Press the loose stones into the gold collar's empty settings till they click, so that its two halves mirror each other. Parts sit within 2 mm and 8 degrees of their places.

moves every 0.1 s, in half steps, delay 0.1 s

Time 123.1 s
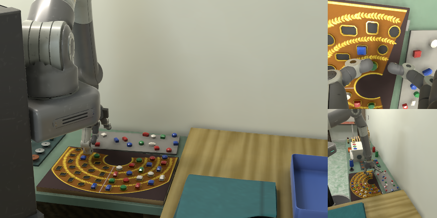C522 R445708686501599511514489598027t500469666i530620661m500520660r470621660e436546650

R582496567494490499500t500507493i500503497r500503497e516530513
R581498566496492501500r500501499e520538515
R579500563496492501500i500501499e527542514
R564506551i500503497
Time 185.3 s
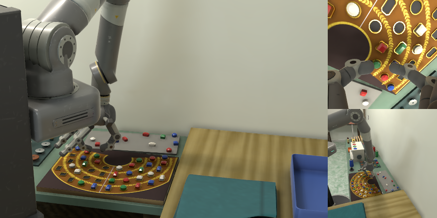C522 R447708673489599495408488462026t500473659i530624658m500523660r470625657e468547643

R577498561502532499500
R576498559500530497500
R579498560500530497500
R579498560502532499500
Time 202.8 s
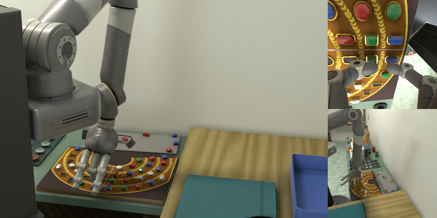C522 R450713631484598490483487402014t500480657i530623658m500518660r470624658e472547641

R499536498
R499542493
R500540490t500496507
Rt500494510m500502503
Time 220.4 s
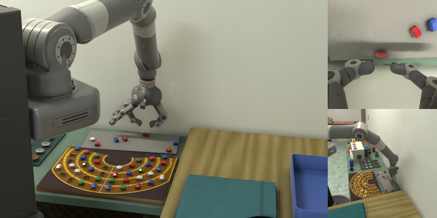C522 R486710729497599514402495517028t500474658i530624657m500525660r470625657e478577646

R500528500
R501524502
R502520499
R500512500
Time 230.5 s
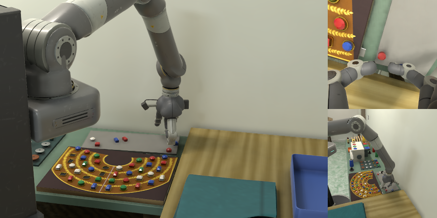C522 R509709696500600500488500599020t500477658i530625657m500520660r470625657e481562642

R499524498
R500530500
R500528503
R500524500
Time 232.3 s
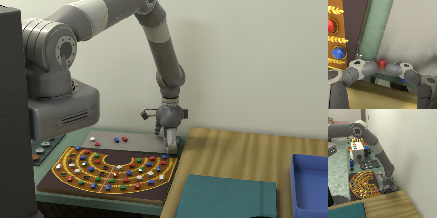C522 R508718696500600500488500599012t500480658i530624658m500516660r470623658e481570643

R499492498t500501500m500499500
R491476492i500497503r500498502
R478462482i500498502
R454460462i500499500
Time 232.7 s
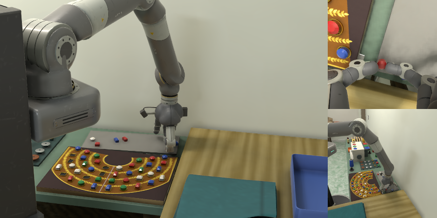C522 R507714695500600501488499599012t500480658i530621661m500516660r470619662e481567643

R436468446m500498499
R426478436
R423484433
R423490433
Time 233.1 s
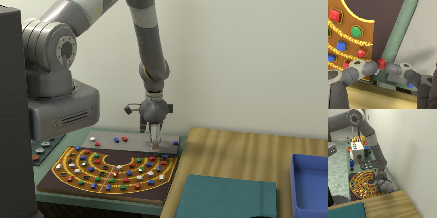C522 R492708683500600501488499599012t500480658i530616665m500516660r470618663e475553641

R423494433
R423494433
R423494433
R423496433
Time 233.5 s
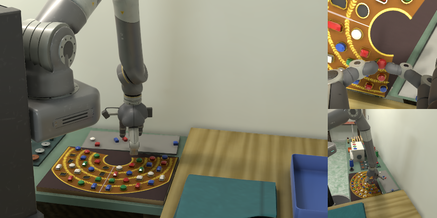C522 R475706669500600501488499599012t500480658i530615665m500516660r470618663e467544641

R423496433
R423498433
R422498435
R423500433
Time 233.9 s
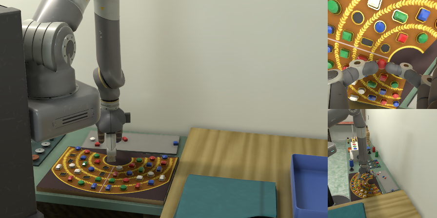C522 R455706653500600501488499599012t500480658i530615665m500516660r470618663e453538643

R429502437497498500500
R441504450
R456504461498500501500
R477504478
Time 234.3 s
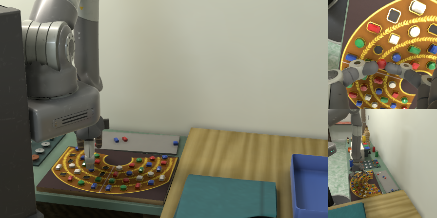C522 R442706642501600500487500599012t500480658i530615665m500516660r470618663e442538645

hold
R500500500
hold
R500502500
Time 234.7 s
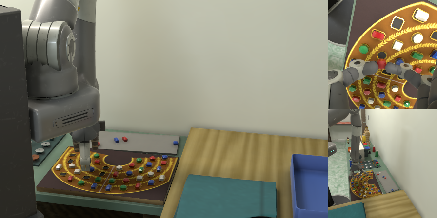C522 R441707641500600500487500599012t500480658i530615665m500516660r470618663e442539645

R500516500
R500532500
R500534500
R500528500
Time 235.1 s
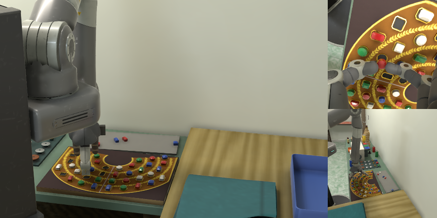C522 R441712641500600500487500599012t500480658i530615665m500516660r470618663e442544648

R500522500
R501516502
hold
R500502500
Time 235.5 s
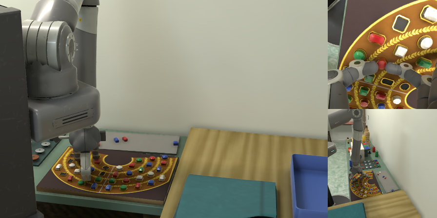C522 R441715641500600500487500599012t500480658i530615665m500516660r470618663e443548650

hold
hold
R500498500i500505496m500499500
R500496500i500502499
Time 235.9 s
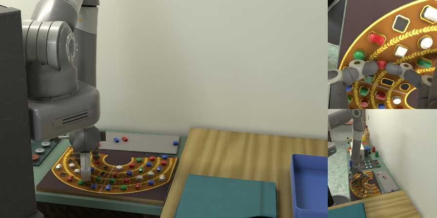C522 R441715641500600500487500599012t500480658i530615665m500516660r470618663e443548650

R500490500t500499500i500501500m500501500
R498484501503500500500t500497500i500499501m500503500
R497484515514500502500
R495490529525500503500t500499500i500503498m500503500r500503498
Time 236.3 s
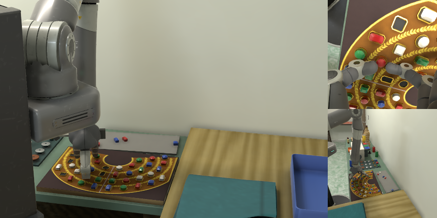C522 R441713642500600502487498599015t500479658i530616665m500517660r470618663e443546649

R496498524518500503500i500506495r500504496e534506498
R499506511507500502500i500507494r500505496e522510502
R500516503r500505496
R500524500i500505496r500503497
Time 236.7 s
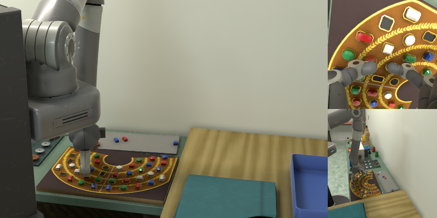C522 R440713646498599513488487598017t500478658i530620662m500519660r470620661e448546648

R500530500i500505496r500503497
R500536503t500497504
R501532507t500495506
R499528511t500492510i500501499r500501499
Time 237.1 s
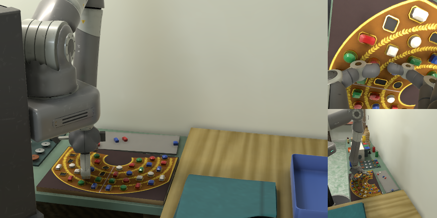C522 R440716645499599511488489599012t500484650i530623659m500519660r470623658e448549650

Rt500491511
Rt500490513
R499524511t500485513i500502498m500505500
R500506510t500483514
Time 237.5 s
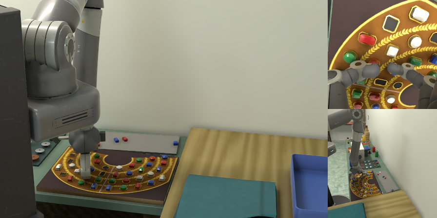C522 R440715645499599510488490599012t500483650i530622659m500519660r470624657e447549650

R500488513t500481514i500503497
R506476526t500480513
R514468546503498500500t500483509
R522474575500490500500t500493503i500504496
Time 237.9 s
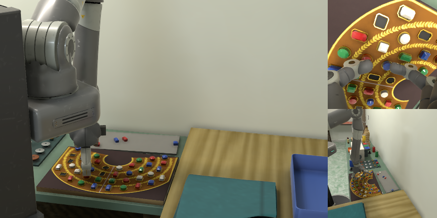C522 R442710652499599512487488598037t500464665i530622659m500524660r470624657e447543647

R525488595497482500500t500507495
R526494605497478500500t500511493
R526496605497476500500t500510494
R527496604497476500500
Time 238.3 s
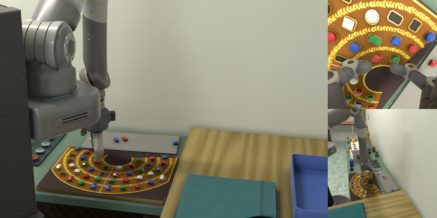C522 R447708671497599510474490596031t500470660i530622659m500524660r470624657e449542646

R527496607496476498500
R526498605497478497500t500501499
R526500605499478498500
R526502602499478498500
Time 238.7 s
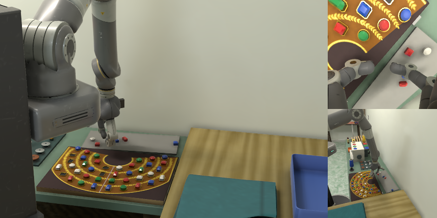C522 R453708694497600506456494590027t500473658i530622659m500524660r470624657e453548648

R526504600499482498500
R520506582500488500500
R513506561
R507504531502500499500
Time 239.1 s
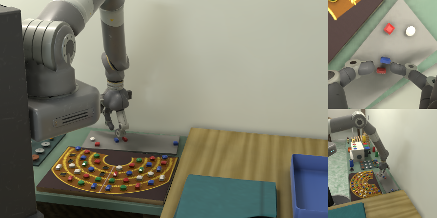C522 R459709715497600504446495584027t500473658i530622659m500524660r470624657e458561652

R502502509
hold
hold
R501510502
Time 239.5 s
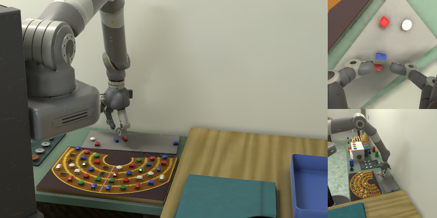C522 R459709716497600504446495584027t500473658i530622659m500524660r470624657e457562652

R500522500
R500530500
R500530500
R500524500
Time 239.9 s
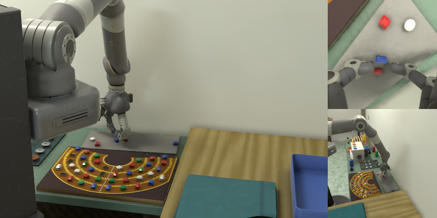C522 R459715716497600504446495584027t500473658i530622659m500524660r470624657e457567653

R500518500
R499514498
R500508500
hold
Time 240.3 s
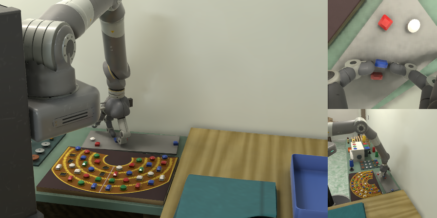C522 R459718716497600504446495584027t500473658i530622659m500524660r470624657e457570654

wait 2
Rt500505500i500503497m500495500
hold
Rm500495500
Rt500504500i500503497m500495500
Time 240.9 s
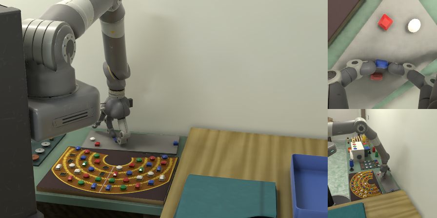C522 R459718716497600504446495584019t500477658i530621660m500520660r470624657e457570654

Rm500495500
Rt500499499i500502498m500499499r500499501
Ri500502499r500497503
Ri500501499r500495504
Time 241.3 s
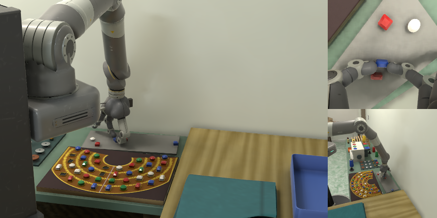C522 R459718716497600504446495584018t500477658i530620661m500519660r470624657e457570654

Rt500501499m500498499r500495504
Rt500502500i500498501
Ri500497502
Ri500497502m500498500r500499501
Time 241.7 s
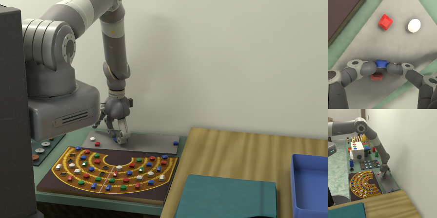C522 R459718716497600504446495584018t500477658i530620661m500518660r470619662e457570654

R500496500
R495484494
R488466482
R472460459500510500500
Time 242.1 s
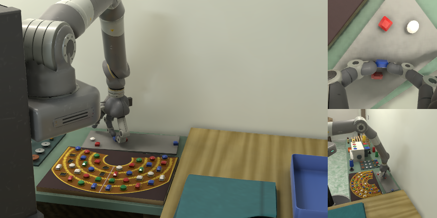C522 R458714714497600504446495584018t500477658i530618662m500518660r470618662e457565653

R452470434500528500500
R440480415500542500500
R436484411500548500500
R436484411498550501500
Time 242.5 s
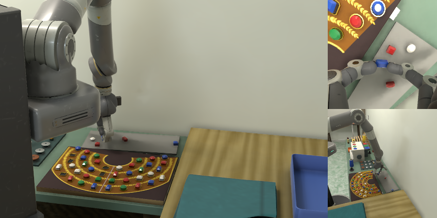C522 R445709698499600506472494596018t500477658i530618662m500518660r470618662e445551651

R436486411498550501500
R436488411497548500500
R437492409497546500500
R445496421499536498500
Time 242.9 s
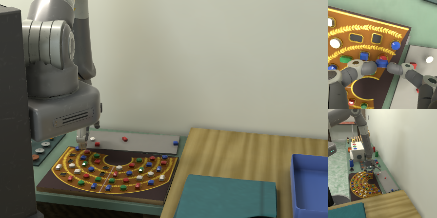C522 R432706681500600506505494600018t500477658i530618662m500518660r470618662e434544648

R456500438500518500500
R470502460498506501500
R489502483
hold
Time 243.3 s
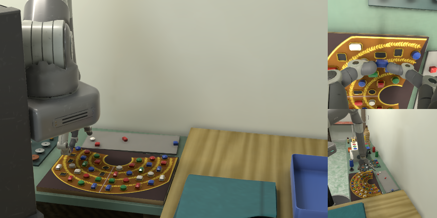C522 R424706669501600505518494598018t500477658i530618662m500518660r470618662e423540646

hold
hold
R500516500500494500500
R502534499500490500500
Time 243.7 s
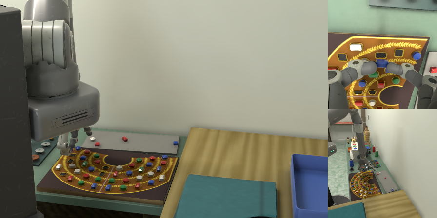C522 R424707669501600505518495598018t500477658i530618662m500518660r470618662e423540646

R502536499
R500528500
R500520500
R500516500
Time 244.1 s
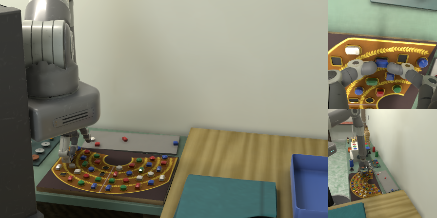C522 R424714669501600505514495599018t500477658i530618662m500518660r470618662e424547650

hold
hold
hold
R500500500t500501500
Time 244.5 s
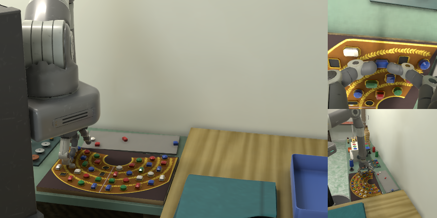C522 R424715669501600505514495599018t500477658i530618662m500518660r470618662e424549650

R500496500t500501500m500499500
R500488500t500499500m500501500
R501482502502500499500t500497500m500503500
R503484520509500498500
R502492537514500499500t500499500i500503498m500503500r500503497
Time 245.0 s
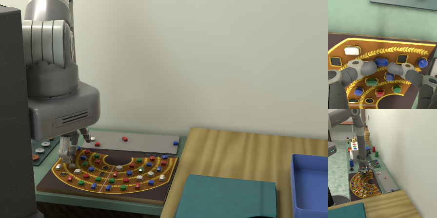C522 R424713669501600506514494599019t500477658i530618662m500519660r470618662e424546649

R501498530512500498500i500505496r500505496
R502506512i500505496r500505496
R501516502i500504497r500504497
R500524500
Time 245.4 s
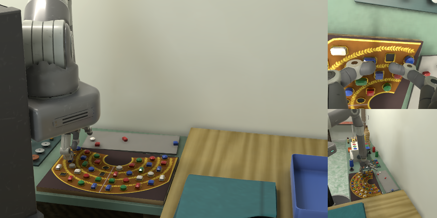C522 R425713675502599513514487598023t500476658i530622659m500522660r470623659e422547649

R500530500
R501536502
R501534504t500496506
hold
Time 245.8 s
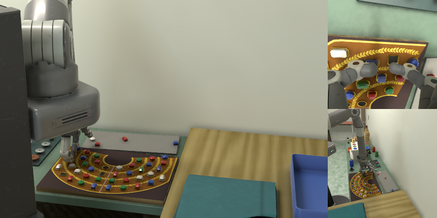C522 R425715674502599511514489598018t500480651i530625657m500522660r470624657e423549651

Rt500493510
Rt500492511
R502524509t500495510m500499500
R502508509t500495507m500496498
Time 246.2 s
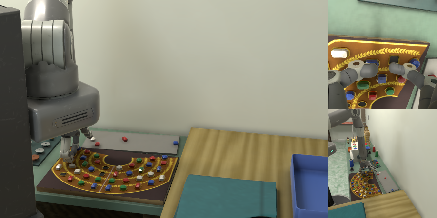C522 R425715674502599510514489598018t500480651i530625657m500522660r470624657e423549651

R502488512t500498505i500497503m500492496r500497503
R507474525506504501500t500502502i500492507m500489495r500492506
R513464541503510500500t500500502i500501499m500502501r500501499
R519472565498524501500i500503497
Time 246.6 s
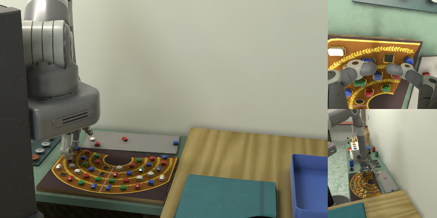C522 R426711678502599512516488598012t500479656i530620661m500514656r470619662e424545649

R523486586496540501500
R526494597494548502500
R526494597494550502500i500504496m500501501
R526498592494548502500e477550516
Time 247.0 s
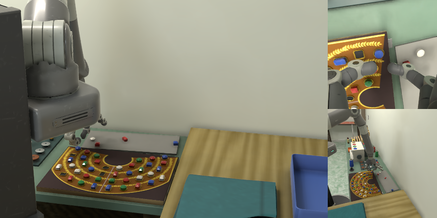C522 R431708694503600508541491591019t500478658i530622660m500520659r470624657e422548650

R525502588497542503500e483556517
R520506573498528501500e494550515
R516508552500514500500
R508506527
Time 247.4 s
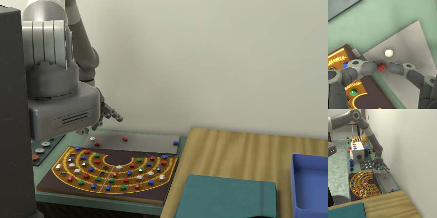C522 R436708713503600503567495574020t500477658i530622660m500521660r470625657e419559654

hold
hold
hold
R500512500
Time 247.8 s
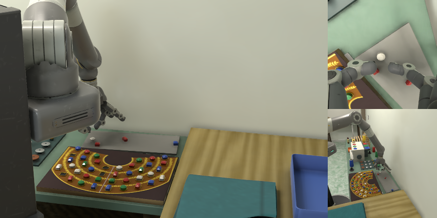C522 R437709716504600503568495573020t500477658i530622660m500520660r470625657e419562654

R500524500
R502530499
R502528499
R499524498
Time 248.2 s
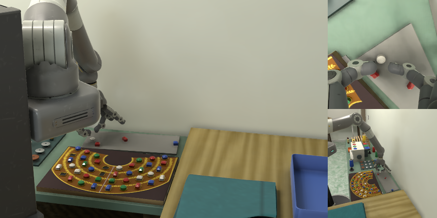C522 R437713716504600503568495573020t500477658i530622660m500520660r470625657e420566655

R500518500
R500514500
R500508500
hold
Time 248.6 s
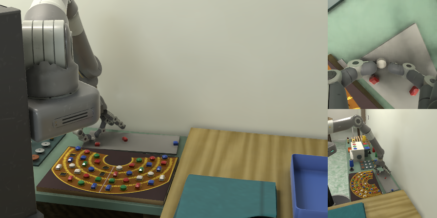C522 R437718716504600504568495573020t500477658i530622660m500520660r470625657e420569656

hold
Rt500504500i500503497m500496500
Rt500505500m500495500
Rt500505500m500495500
Rt500504500m500495500
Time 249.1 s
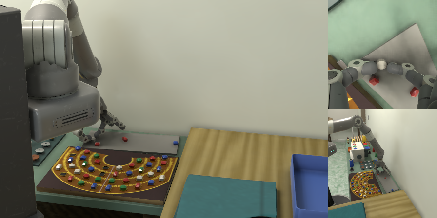C522 R437718716504600504568495573013t500481658i530621660m500517660r470625657e420570656

Rt500499500m500498499
Rt500499499i500502498r500498502
Ri500501499r500497503
R500498500t500501499m500498499
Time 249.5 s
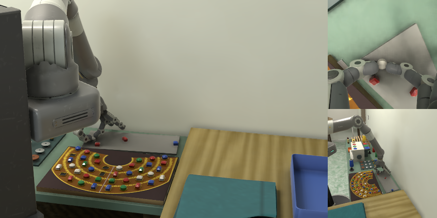C522 R437718716504600504568495573012t500480658i530620661m500516660r470624658e420570656

R500492497i500501499
R504478489
R508464475r500499501
R518466449
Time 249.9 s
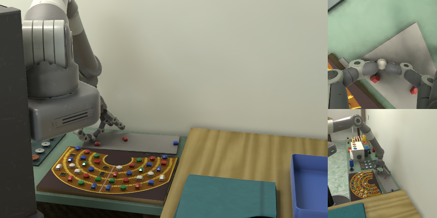C522 R437716715504600504568495573012t500480658i530618663m500516660r470622660e420567656

R525476423
R531484411
R531486408
R530486407
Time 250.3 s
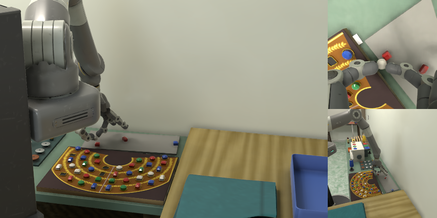C522 R442710700504600504568494573012t500480658i530618663m500516660r470621660e425554652

R531486408
R531490408
R531492408
R530494409
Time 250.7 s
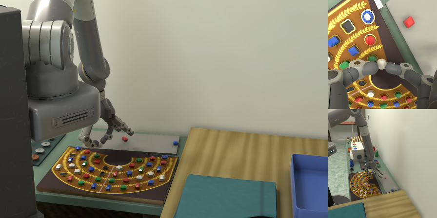C522 R449707679504600504568494573012t500480658i530618663m500516660r470621660e435544649

R529496415
R523500430
R517502451
R509502472
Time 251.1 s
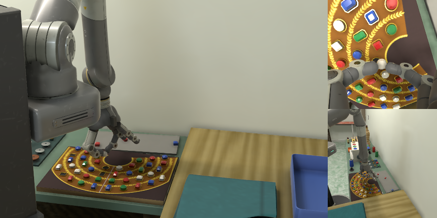C522 R455706660504600504568494573012t500480658i530618663m500516660r470621660e448539645

hold
hold
hold
R500516500
